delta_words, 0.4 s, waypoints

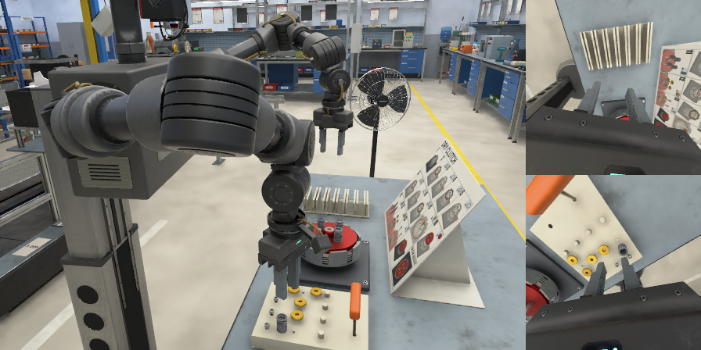R 36 459 603, 1 100 1, -63 1 -78, 29. L 202 352 1127, 0 100 0, 83 0 -56, 46. Base. Camera 575, -1 36 93, 100 2 0

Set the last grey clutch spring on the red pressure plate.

R left 11 down 12 near 19 tipnear 1 L right 0 B500500500
